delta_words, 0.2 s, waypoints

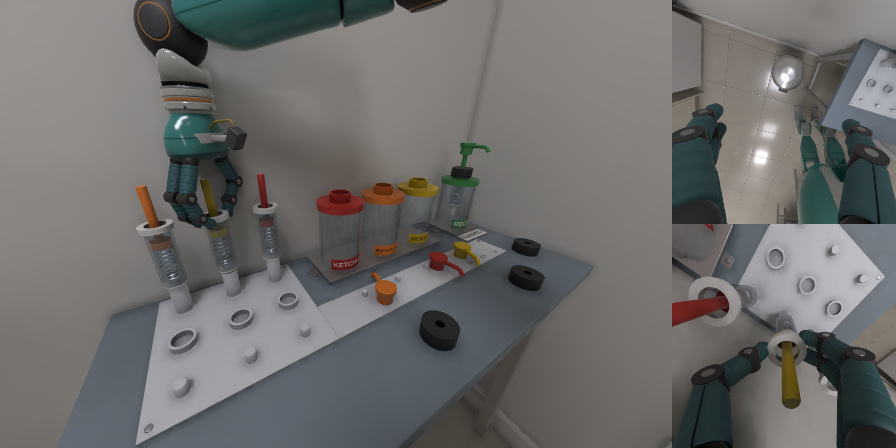R -196 133 341, 0 100 0, -34 0 -94, 31, tips 0 -23 144, 12 24 146, -12 26 146. L -475 -76 -24, 0 100 0, 71 0 70, 126, tips 0 75 145, 12 -74 147, -12 -74 147. Base. Head -45 24. Camera 293, 0 41 91, 100 0 0

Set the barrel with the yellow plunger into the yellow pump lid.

R up 9 tipaway 0 close 15t500534482i500472489m500470488 L right 0 B500500500 E501500
